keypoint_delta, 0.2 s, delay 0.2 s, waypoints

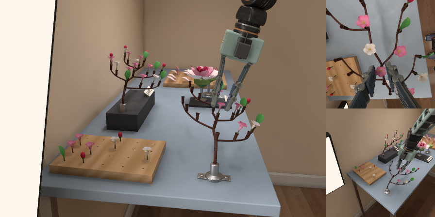R 162 240 794, -25 97 3, 96 25 -14, 25. Base. Camera 401, 0 31 95, 100 -1 0

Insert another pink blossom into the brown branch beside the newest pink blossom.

R501500501489498499509503496 B500500500
